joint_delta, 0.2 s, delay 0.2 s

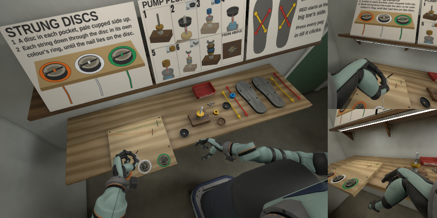R joints 14 7 -59 100 6 -50 99, 319 160 63, -5 76 -65, 100 7 0, 39, tips 13 4 105, 12 75 105, 5 37 62. L joints -66 84 37 120 -34 7 174, 333 440 242, 38 -67 -64, -87 -50 0, 0, tips 15 -33 90, 16 -43 91, 5 -37 56. Torso joints 323. Base. Camera 142 363 802, 53 -12 -84, -30 -95 -4

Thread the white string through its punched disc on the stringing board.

R500500500500500500500501t500500500i501500500m500499500 L502499498499501501498501t500498499i500502499m500500500 B500500500
